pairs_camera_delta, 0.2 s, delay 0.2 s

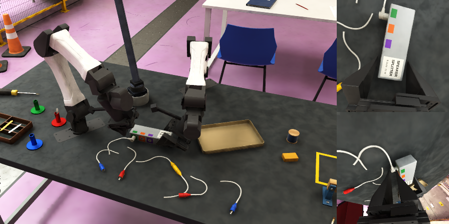R -167 75 1220, 43 66 62, 30 -75 59, 15. L -24 93 1242, -45 63 64, 31 -56 77, 75. Camera 1680, 0 -81 -59

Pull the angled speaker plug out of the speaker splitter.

R: position x=+0 y=+1 z=+0 | L: position x=+0 y=+1 z=+0 rotation rx=+0.2 ry=+0.0 rz=+0.1 grip=-30
